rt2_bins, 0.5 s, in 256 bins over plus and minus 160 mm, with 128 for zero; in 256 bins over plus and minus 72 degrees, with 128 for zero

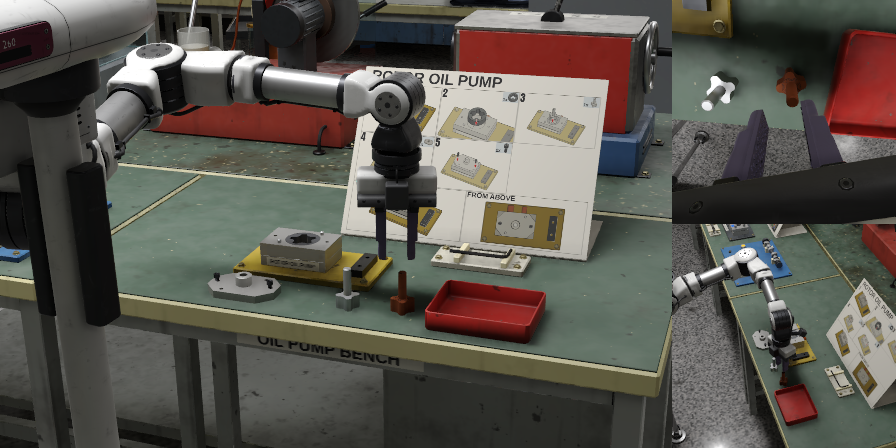R 644 -283 946, 0 1 -100, 42 -91 -1, 30. Base. Camera -720 -910 1552, 83 44 -35, 46 -89 -2

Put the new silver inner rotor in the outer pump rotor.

0 111 175 132 128 128 138 185 128 128 128
